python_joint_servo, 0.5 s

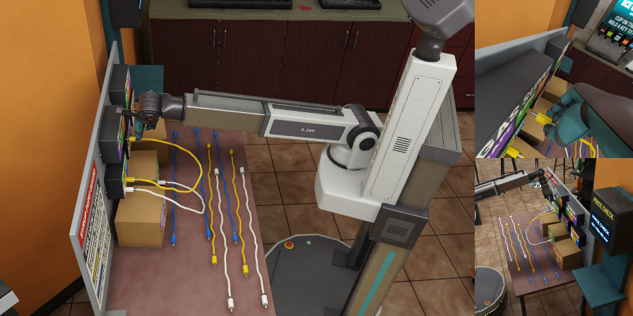R joints -25 100 231 -34 -90 96, 776 234 1133, 20 15 -97, 37 -93 -7, 10, tips 15 32 123, 23 58 122, 7 56 124, -8 29 64, -17 31 56. Torso joints 707. Base. Camera 164 1272 2095, 17 -73 -66, -96 -29 6
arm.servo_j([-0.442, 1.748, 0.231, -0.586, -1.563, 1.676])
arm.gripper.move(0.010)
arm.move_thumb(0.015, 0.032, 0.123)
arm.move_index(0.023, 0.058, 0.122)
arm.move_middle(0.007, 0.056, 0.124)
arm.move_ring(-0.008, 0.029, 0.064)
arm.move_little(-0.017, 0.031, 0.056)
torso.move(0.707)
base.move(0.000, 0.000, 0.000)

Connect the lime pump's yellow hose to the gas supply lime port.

arm.servo_j([-0.442, 1.743, 0.247, -0.586, -1.557, 1.681])
arm.gripper.move(0.000)
arm.move_thumb(0.019, 0.049, 0.117)
arm.move_index(0.022, 0.052, 0.121)
arm.move_middle(0.006, 0.047, 0.120)
arm.move_ring(-0.008, 0.029, 0.063)
arm.move_little(-0.016, 0.031, 0.057)
